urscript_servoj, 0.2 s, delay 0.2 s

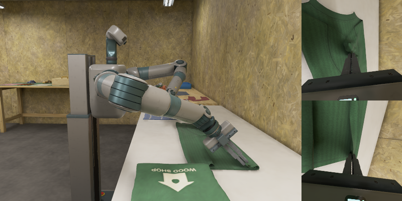R joints 101 73 -120 117 -140 44 -22, 657 -448 831, 70 0 -71, 71 0 70, 4. L joints 102 16 -121 132 40 -85 37, 574 47 838, 70 -1 -71, 71 0 70, 3. Torso joints 600. Base. Camera 295 -1274 1206, -1 99 -16, 100 1 0
servoj([1.7710, 1.2827, -2.1031, 2.0391, -2.4440, 0.7743, -0.3793]) # right
rq_move(248) # right
servoj([1.7858, 0.2807, -2.1112, 2.2991, 0.7013, -1.4858, 0.6460]) # left
rq_move(249) # left
set_torso([0.600])
set_base([0.000, 0.000, 0.0000])

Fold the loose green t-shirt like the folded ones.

servoj([1.7677, 1.3018, -2.0964, 2.0778, -2.4671, 0.8071, -0.3618]) # right
rq_move(228) # right
servoj([1.7886, 0.2818, -2.1099, 2.2975, 0.7055, -1.4830, 0.6423]) # left
rq_move(227) # left
set_base([0.000, 0.000, 0.0001])
